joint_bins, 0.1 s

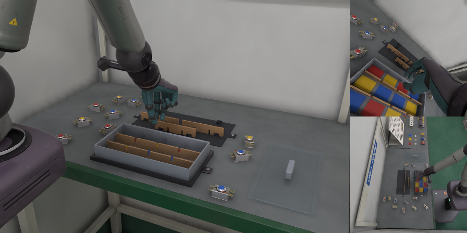R joints 67 29 39 129 -20 -6 -15, 438 -156 96, 3 -3 -100, 100 -3 3, 14, tips 15 32 125, 24 61 126, 6 61 126, -10 40 66, -21 39 59. Torso joints 691. Camera -325 -510 501, 84 33 -43, 37 -93 0

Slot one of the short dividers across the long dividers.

105 132 113 116 136 132 131 38 128 128 128 128 128 128 128 128 128 128 128 128 128 128 128 128
